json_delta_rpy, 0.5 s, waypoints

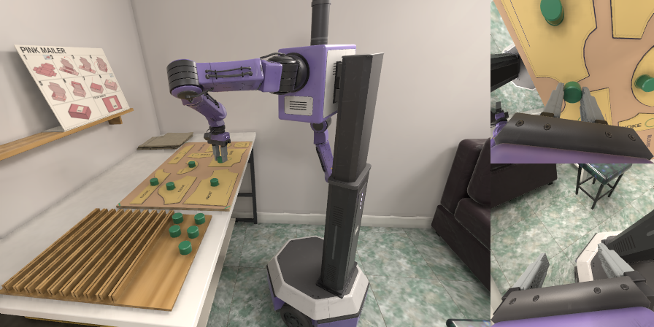R -78 -293 466, -65 14 -75, -1 98 19, 94. L 392 233 875, -1 1 -100, 100 9 -1, 33. Base. Camera -329 927 1286, 58 -70 -41, -79 -62 -7

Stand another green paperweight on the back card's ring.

{"right": {"position": {"x": 0.0, "y": -0.2, "z": -0.1}}, "left": {"position": {"x": 65.3, "y": -107.6, "z": -20.0}, "rotation": {"roll": -0.4, "pitch": -0.4, "yaw": 0.0}, "grip": 0.00}, "base": {"forward": 0.9, "left": 0.0, "turn_left": 0.0}}
